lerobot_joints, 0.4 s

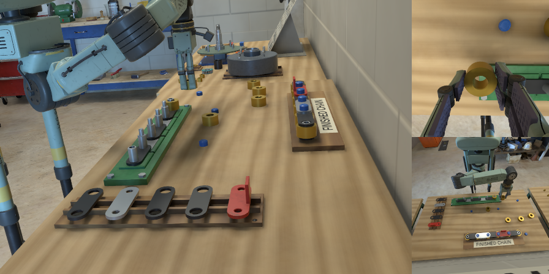R joints 27 111 -70 118 -63 96 90, 529 237 89, 1 1 -100, 11 -99 -1, 42. Torso joints 581. Base. Camera 933 -1031 380, -26 90 -33, 96 25 -9
{"j1.pos": 27.2, "j2.pos": 110.7, "j3.pos": -70.0, "j4.pos": 118.5, "j5.pos": -62.6, "j6.pos": 96.0, "j7.pos": 90.1, "grip.pos": 35, "t1.pos": 581.4, "forward.pos": 0.0, "left.pos": 0.0, "turn_left.pos": 0.0}

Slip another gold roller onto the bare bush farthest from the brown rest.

{"j1.pos": 43.6, "j2.pos": 107.2, "j3.pos": -59.7, "j4.pos": 127.8, "j5.pos": -57.3, "j6.pos": 101.3, "j7.pos": 85.9, "grip.pos": 27, "t1.pos": 580.9, "forward.pos": 0.0, "left.pos": 0.0, "turn_left.pos": 0.0}
